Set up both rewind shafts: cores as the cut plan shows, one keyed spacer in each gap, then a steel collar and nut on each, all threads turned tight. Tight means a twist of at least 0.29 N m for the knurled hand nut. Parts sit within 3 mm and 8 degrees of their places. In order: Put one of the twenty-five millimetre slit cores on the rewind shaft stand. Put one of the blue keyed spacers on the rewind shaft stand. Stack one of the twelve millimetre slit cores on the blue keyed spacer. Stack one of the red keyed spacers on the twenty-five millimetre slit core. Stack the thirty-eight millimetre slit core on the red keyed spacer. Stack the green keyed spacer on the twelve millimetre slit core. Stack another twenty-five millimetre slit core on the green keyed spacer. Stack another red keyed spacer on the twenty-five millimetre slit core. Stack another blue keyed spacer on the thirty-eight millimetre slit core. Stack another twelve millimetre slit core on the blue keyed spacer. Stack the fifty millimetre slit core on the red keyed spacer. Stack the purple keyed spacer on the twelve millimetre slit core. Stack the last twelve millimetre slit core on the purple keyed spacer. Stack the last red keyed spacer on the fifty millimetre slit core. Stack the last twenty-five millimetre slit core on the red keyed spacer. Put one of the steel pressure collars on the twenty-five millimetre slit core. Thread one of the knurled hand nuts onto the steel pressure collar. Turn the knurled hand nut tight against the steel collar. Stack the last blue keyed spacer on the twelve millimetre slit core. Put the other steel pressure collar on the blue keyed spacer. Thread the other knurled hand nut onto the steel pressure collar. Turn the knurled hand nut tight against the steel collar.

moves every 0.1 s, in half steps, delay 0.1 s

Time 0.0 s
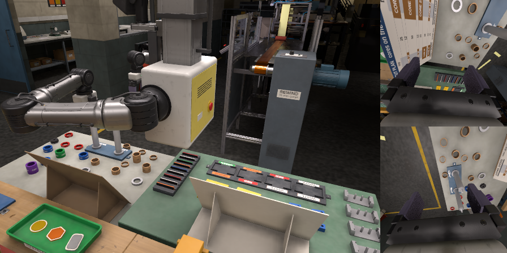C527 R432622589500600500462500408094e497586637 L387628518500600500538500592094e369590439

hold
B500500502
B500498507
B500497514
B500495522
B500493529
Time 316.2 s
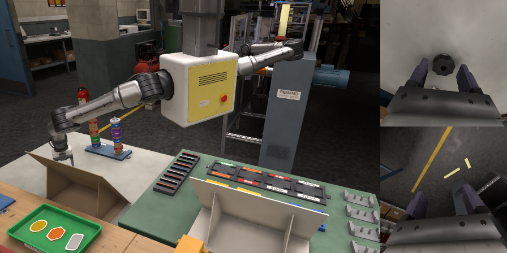C527 R591621667492600496459500591076e637564600 L332717547500600500589500545061e372621495

L500520500500502500473
L500512500
hold
hold
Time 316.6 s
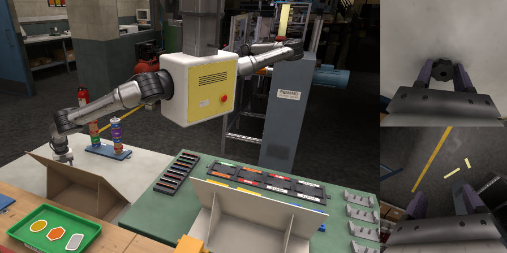C527 R591621667492600496459500591076e637564600 L332721547500600500590500545046e373624497

L500496500
L500472500
L500440503500498500500
L508412506500490500500
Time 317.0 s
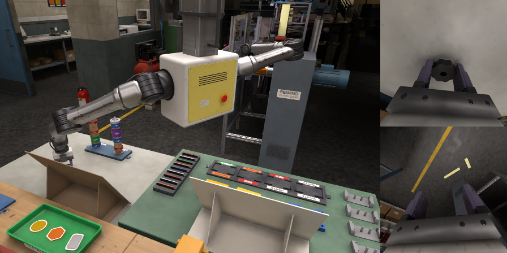C527 R591621667492600496459500591076e637564600 L332717547500600500590500545046e373623496

L522400514500482500500e481438459
L538402523500472500500e484440464
L548406530500464500500
L552408533500460497500
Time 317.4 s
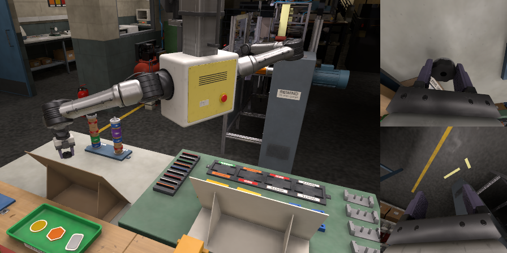C527 R591621667492600496459500591076e637563600 L337698550499600500582501557046e369611487

L555408533500458497500
L558410535500458497500
L562414538500456500500
L565416540500456500500
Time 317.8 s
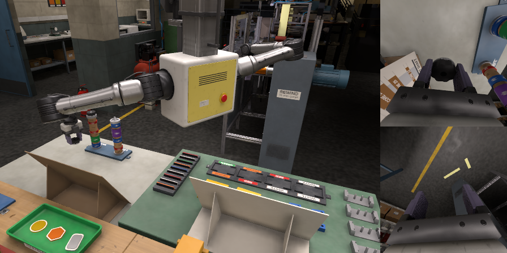C527 R591621667492600496459500591076e637563600 L349679557500600500562500578046e368604483

L567420541500454500500e493472512
L568424542500454497500e493474520
L571428545500452497500
L577436547498452499500
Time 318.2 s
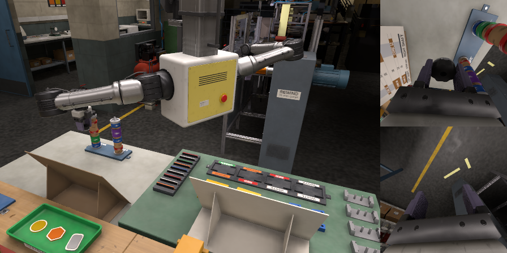C527 R591622667492600496459500591076e637564600 L362663565500600500534500594046e367599485

L582440550500452500500
L584448551500452500500
L586454552501454498500
L587470554500460500500
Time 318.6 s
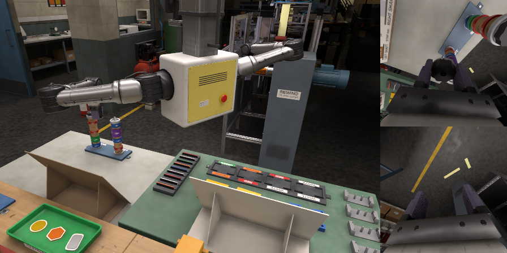C527 R591621667492600496459500591076e637564600 L379651575500600500500500600046e366597493

L584482551500466500500e504502572
L567502541500476500500e505504558
L547516527501484498500
L523518512
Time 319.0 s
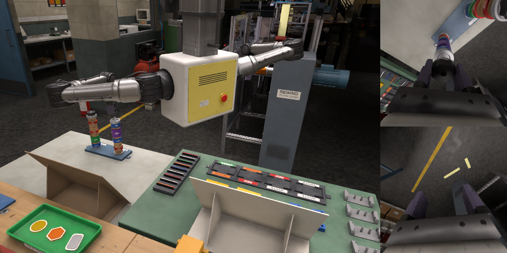C527 R591621667492600496459500591076e637563600 L394649585500600500479500598046e366598507

hold
L499500502500500500500
hold
L500502500
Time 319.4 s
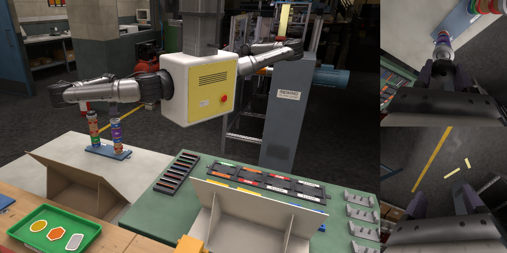C527 R591621667492600496459500591076e637563600 L396651586500600500477500597046e367599509

L498516499
L497530498
L498526499
hold
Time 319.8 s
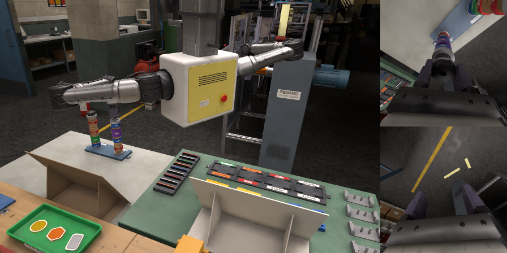C527 R591621667492600496459500591076e637564600 L396655586500600500477500597046e367601509

hold
hold
L500500500
L500506500
L500510500
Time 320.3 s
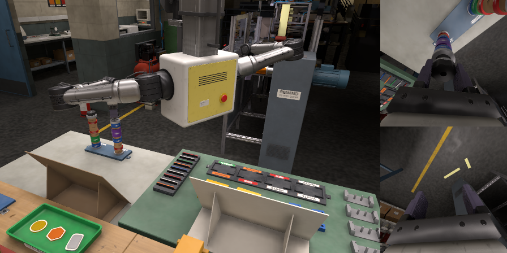C527 R591621667492600496459500591076e637563600 L396655586500600500477500597046e367601509

L500512500
L500512500
L500512500
L500510500
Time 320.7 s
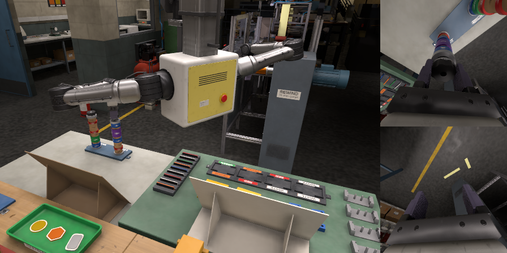C527 R591621667492600496459500591076e637563600 L396657586500600500477500597046e367602509

L500510500
L499508502
hold
L500500500
hold
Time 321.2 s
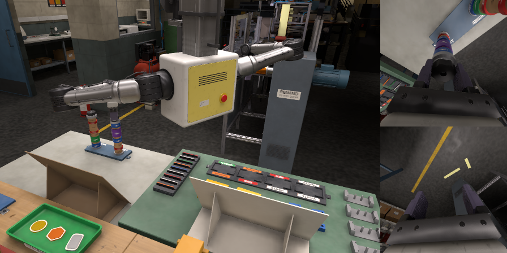C527 R591621667492600496459500591076e637563600 L396659585500600500477500597046e368603509

hold
hold
L500500503
hold
L500500503500502500500
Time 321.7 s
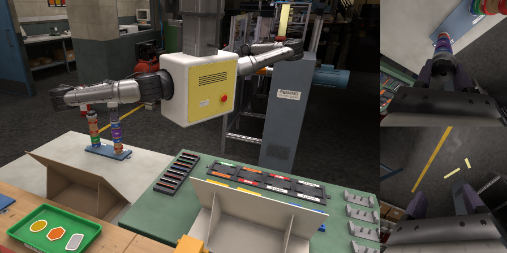C527 R591622667492600496459500591076e637564600 L396659585500600500477500597046e368603509

L500500503500538500500
L500500503500584500500
L499500502500612500500
L499500502500620500500e498484503
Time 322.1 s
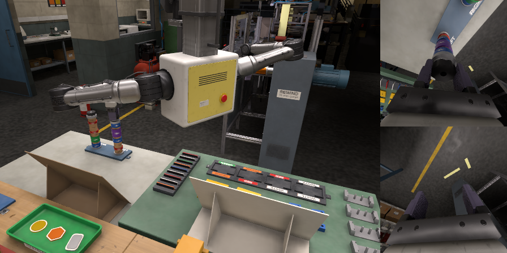C527 R591621667492600496459500591076e637564600 L396659586500600500513500599046e368603509

L500500500500622500500
L500500500500622500500
L500500500500620500500
L500500500500620500500e499488504
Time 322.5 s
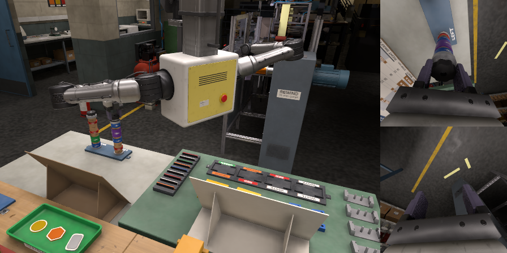C527 R591621667492600496459500591076e637564600 L396659586500600500584500555046e367601510

L498500499500620500500
L498500499500620500500
L498500499500620500500e499490502
L497500500500620500500
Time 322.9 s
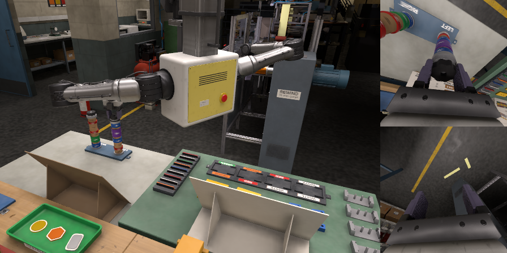C527 R591621667492600496459500591076e637563600 L396659586500600500596500474046e367599511

L496500499500622500500
L496500499500620500500e499488502
L496500499500620500500
L496500499500620500500
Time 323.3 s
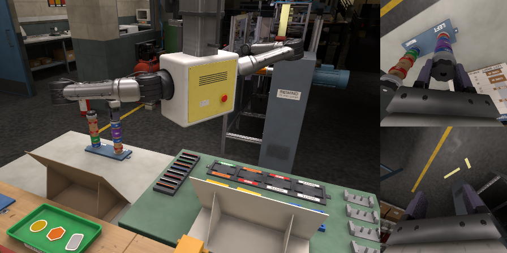C527 R591621667492600496459500591076e637563600 L396659586500600500543500410046e367597511

L494500501500620500500
L494500501500620500500e499488502
L494500501500620500500
L496500502500620500500
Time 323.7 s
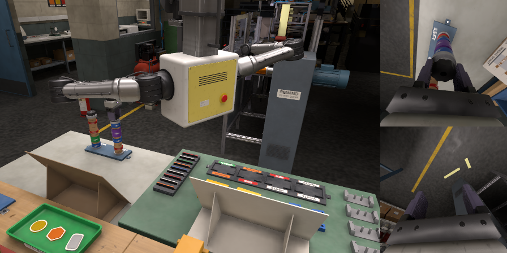C527 R591621667492600496459500591076e637564600 L396659585500600500461500408046e367595511

L495500504500620500500
L495500504500622500500e499488502
L495500504500620500500
L496500505500618500511
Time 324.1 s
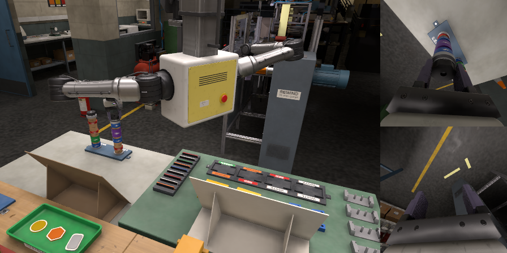C527 R591622667492600496459500591076e637564600 L396659585500600500405500469046e367593512

L498500503500582500500
L498500503500538500500
hold
hold
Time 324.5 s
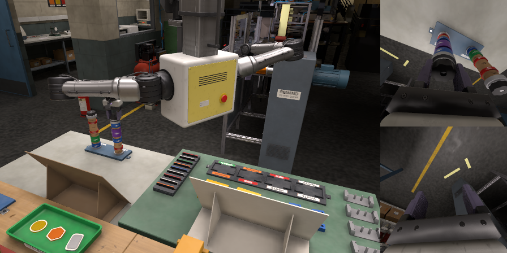C527 R591621667492600496459500591076e637564600 L396659585500600500401500517050e367592512

hold
L500500500500496500500
L500500500500460500500e500494503
L500500500500416500500
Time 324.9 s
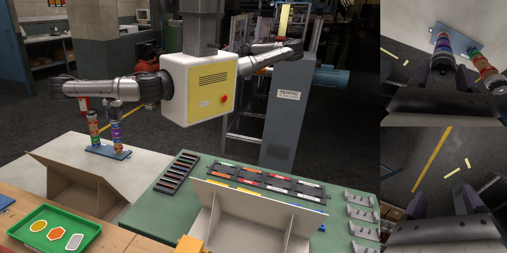C527 R591621667492600496459500591076e637564600 L396659586500600500401500514057e367592512

L500500500500388500500
L500502500500382500500
L500500500500380500500
L500500500500380500500e500504497
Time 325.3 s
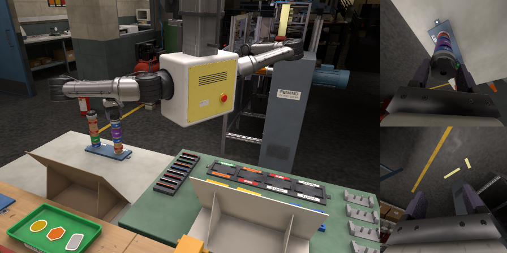C527 R591621667492600496459500591076e637563600 L396659586500600500419500441057e367593512

L500500500500380500500
L500498500500382500500
L500500500500380500500
L500500500500380500500e500504497
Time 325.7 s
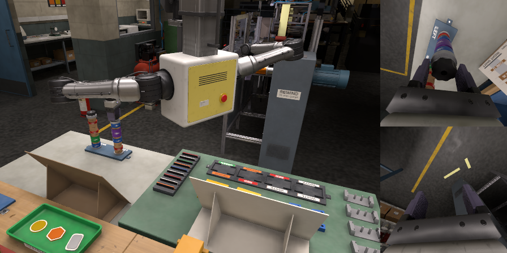C527 R591621667492600496459500591076e637563600 L396659586500600500491500400057e367595511

L500502500500380500500
L500500500500382500500
L500500500500380500500
L500500500500380500500
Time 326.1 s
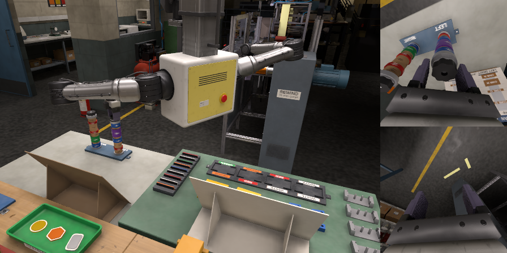C527 R591621667492600496459500591076e637564600 L396659586500600500568500427057e367597511

L500500500500380500500e502506501
L500500500500382500500
L500500500500382500500
L500502500500380500500
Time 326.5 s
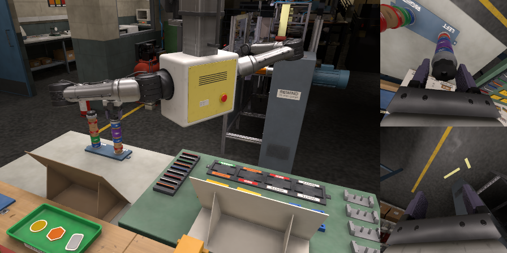C527 R591621667492600496459500591076e637563600 L396659586500600500600500503057e367598510

L500500500500380500500e500504497
L500500500500380500500
L500498500500380500500
L500500500500380500500
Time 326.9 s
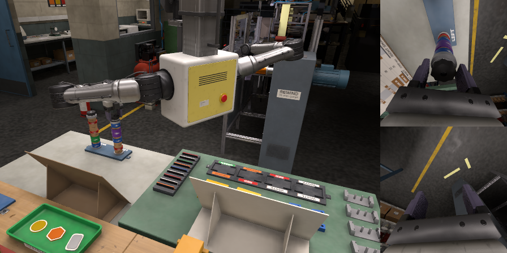C527 R591621667492600496459500591076e637563600 L395659586500600500564500577057e367600510

L500500500500380500500
L500500500500382500500e501508498
L500500500500380500500
L500500500502384501477
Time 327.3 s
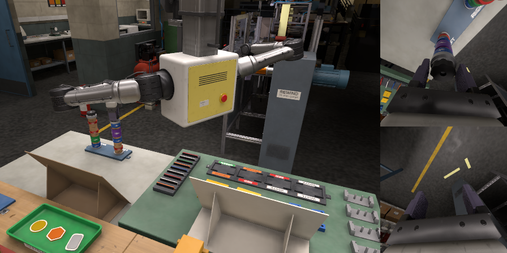C527 R591621667492600496459500591076e637563600 L396659586500600499485501599057e368603510

L500500500502418501500
L500500500500464500500
L500500500
hold
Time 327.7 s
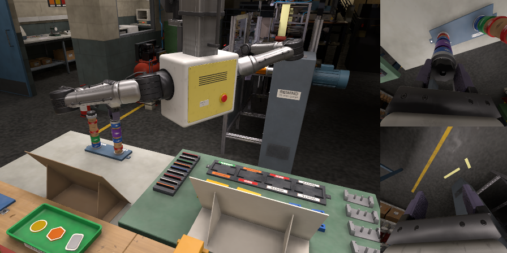C527 R591621667492600496459500591076e637563600 L396659585500600499442501581046e368605509

hold
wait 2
L499500502500546500500e497488500
L499500502500594500500
L499500502500618500500
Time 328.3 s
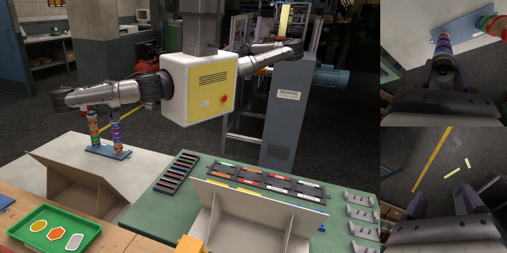C527 R591621667492600496459500591076e637563600 L396659585500600499450501587046e368604509

L499500502500620500500
L499500502500622500500e498486503
L499500502500620500500
L499500502500620500500
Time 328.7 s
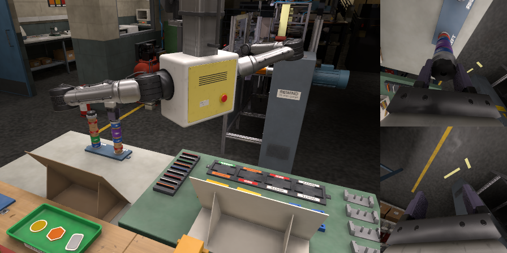C527 R591621667492600496459500591076e637564600 L396659586500600500531500595046e367602510

L499500502500620500500
L499500502500620500500e497484500
L499500502500620500500
L497500500500620500500
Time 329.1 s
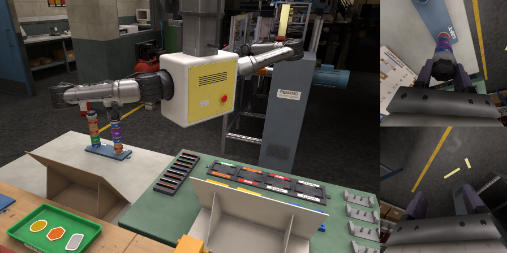C527 R591621667492600496459500591076e637564600 L396659586500600500592500540046e367600510

L497500500500620500500
L497500500500620500500e499488502
L497500500500620500500
L497500500500618500500
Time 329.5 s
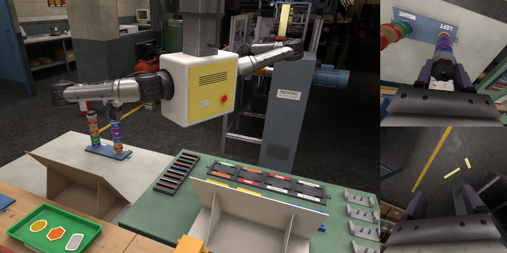C527 R591621667492600496459500591076e637563600 L396660586500600500590500457046e367598511

L497500500500618500500
L497500500500620500500e499486504
L497500500500620500500
L496500502500620500500
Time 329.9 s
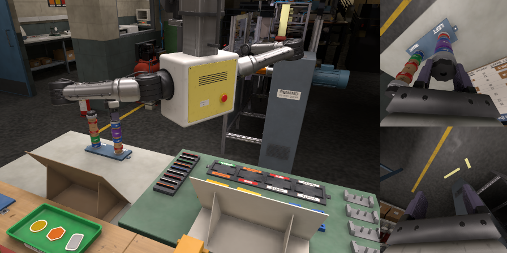C527 R591621667492600496459500591076e637563600 L396660586500600500528500404046e367596511

L496500502500620500500
L496500502500620500500e499488504
L496500502500618500500
L496500502500620500500
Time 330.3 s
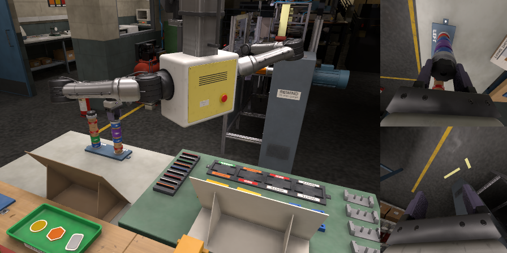C527 R591621667492600496459500591076e637563600 L396660585501600500447500415046e367594511

L496500502500620500500
L496500502500620500500e501490508
L498500503500612500511
L498500503500572500500
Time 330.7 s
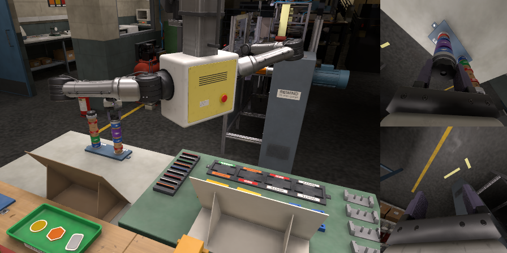C527 R591621667492600496459500591076e637564600 L396660585501600500401501484046e367593512

L498500503500530500500
hold
hold
hold
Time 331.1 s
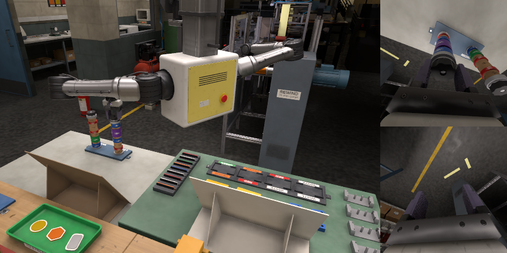C527 R591621667492600496459500591076e637564600 L395660586500600500401500517055e367592512

L501500498500492500500
L500500500500452500500
L500500500500410500500
L500500500500386500500e500502497
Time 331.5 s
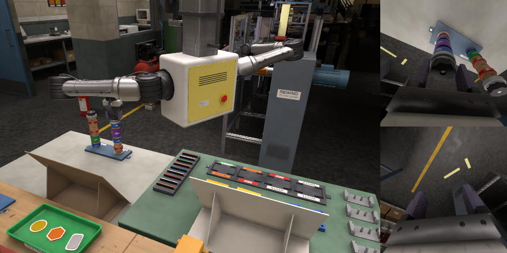C527 R591621667492600496459500591076e637564600 L396660586500600500400500504057e367592512

L500500500500380500500
L500500500499380502500
L500502500499380502500
L500500500500380500500
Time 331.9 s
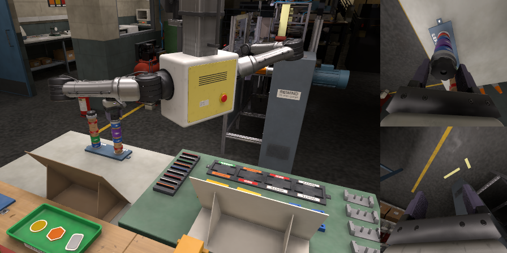C527 R591621667492600496459500591076e637563600 L395660586500600500429500430057e367594512

L500500500500380500500e499506494
L500500500500380500500
L500500500500380500500
L500500500500380500500e499506494
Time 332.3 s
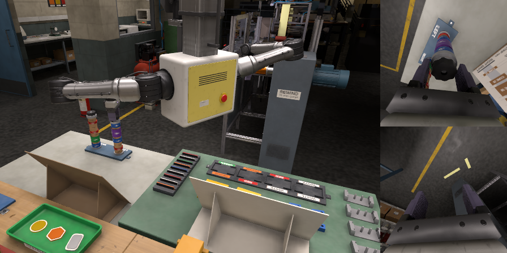C527 R591621667492600496459500591076e637563600 L396660586500600500506500400057e367596511

L500500500500380500500
L500500500500382500500
L500500500500380500500
L500500500500380500500e502506501
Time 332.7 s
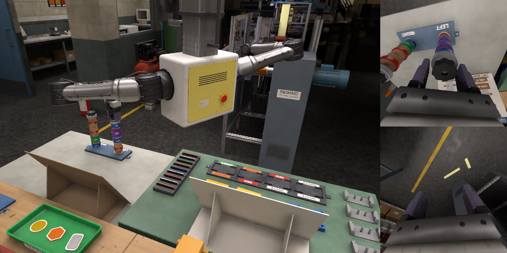C527 R591621667492600496459500591076e637564600 L395660586500600500579500438057e367598511

L500500500500380500500
L500500500500382500500
L501502498500382500500
L500500500500380500500e502508501
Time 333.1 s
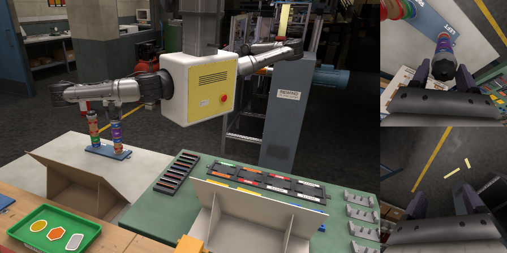C527 R591621667492600496459500591076e637563600 L396660586500600500598500518057e367600510

L500500500500380500500
L500500500500380500500
L500500500500380500500e501510498
L500500500500380500500
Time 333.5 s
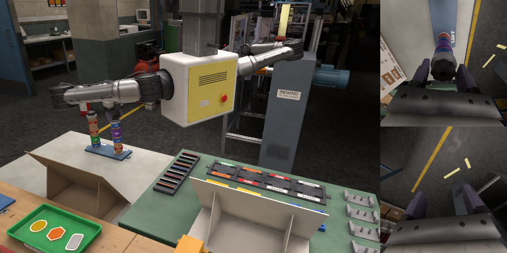C527 R591621667492600496459500591076e637563600 L396660586500600500552500585057e367602510

L500500500500380500500
L500500500500380500500e501508496
L500500500502388501477
L500500500500428500500
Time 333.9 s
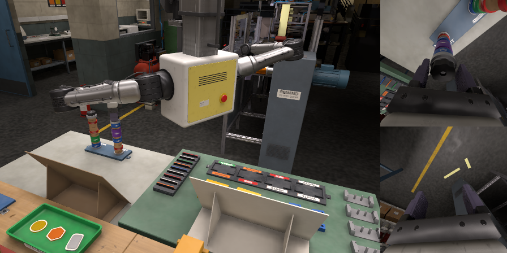C527 R591621667492600496459500591076e637564600 L396660586500600500470500595057e368604510

L500502500500472500500
hold
hold
hold
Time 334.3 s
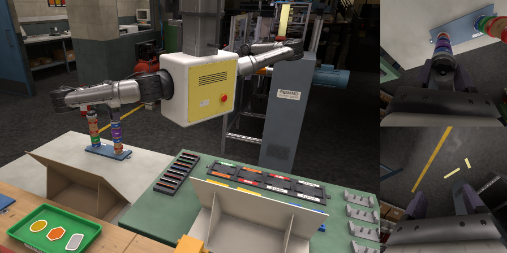C527 R591621667492600496459500591076e637563600 L396660585500600499442500581046e368605509

hold
hold
L499498502500546500500
L499498502500594500500
L499500502500620500500e498486503
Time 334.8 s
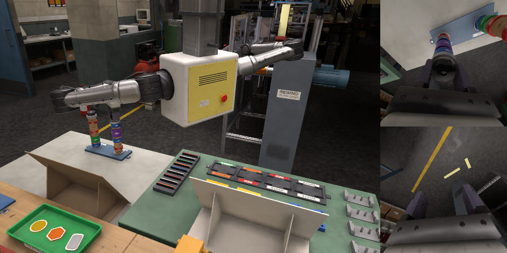C527 R591621667492600496459500591076e637563600 L396660585500600499450501587046e368605509

L499500502500620500500
L499500502500620500500
L499498502500618500500
L499498502500620500500e498484503
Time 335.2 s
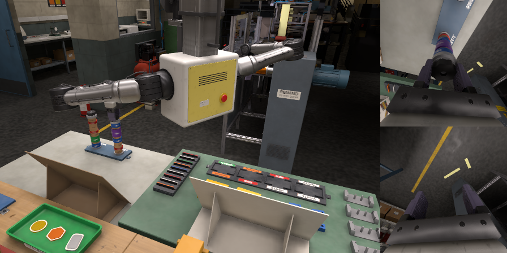C527 R591621667492600496459500591076e637563600 L396660586500600500532500595046e368602510

L499498502500620500500
L499498502500620500500
L499498502500620500500
L497498500500620500500e499486504
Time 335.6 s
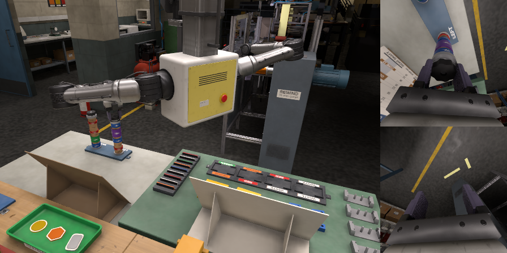C527 R591621667492600496459500591076e637563600 L396660586500600500592500540046e367600510

L497498500500620500500
L497498500500620500500
L497498500500620500500
L497498500500620500500e499486504
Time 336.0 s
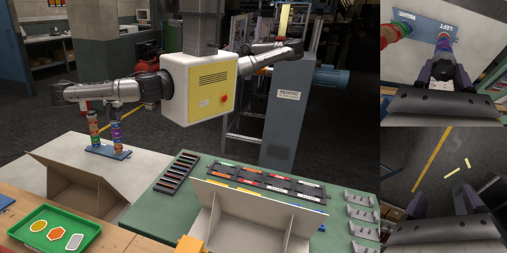C527 R591621667492600496459500591076e637563600 L396660586500600500590500457046e367598510

L497498500500620500500
L497498500500620500500
L497498500500618500500
L496498502500620500500e499488504
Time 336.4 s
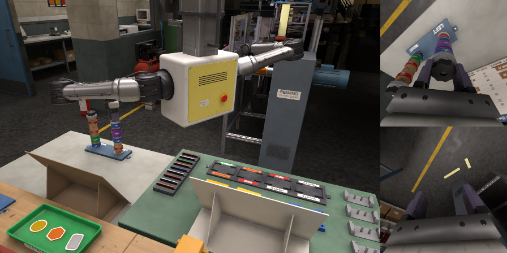C527 R591621667492600496459500591076e637563600 L396660586500600500528500404046e367596511

L496498502499620502500
L496498502500620500500
L496498502500620500500e499488502
L496498502500620500500
